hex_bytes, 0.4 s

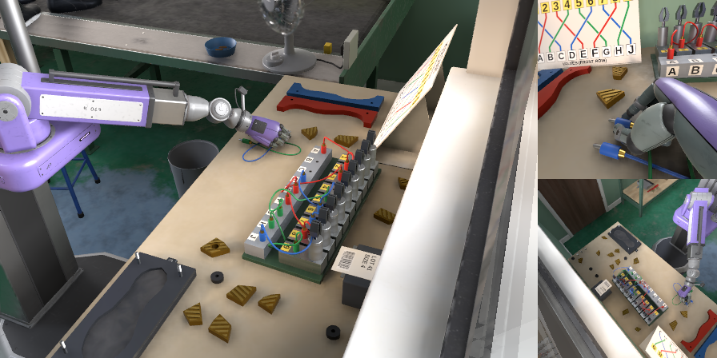R 6 953 1456, 48 70 53, 78 -8 -62, 0, tips 20 38 121, 16 62 122, 6 35 84, -9 31 76, -18 31 67. Base. Camera 962, -3 61 79, 100 4 0

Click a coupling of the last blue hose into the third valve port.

800800800800800800FFF80080080080080080080D7E57B28047ED7C480B7F17AC800800800
